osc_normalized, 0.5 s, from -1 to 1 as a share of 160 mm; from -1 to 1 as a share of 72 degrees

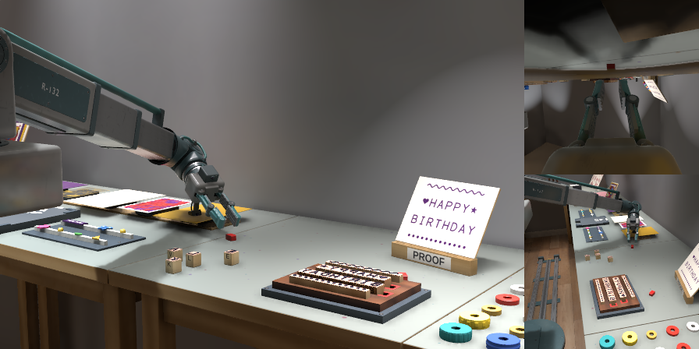R 663 9 43, -27 -82 -50, 95 -32 0, 24. Base. Camera -537 -1039 381, 77 61 -15, 62 -78 0

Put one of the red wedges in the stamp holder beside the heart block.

[0.001, 0.003, -0.115, 0.000, 0.000, 0.000, 0.85, 0.000, 0.000, 0.000]
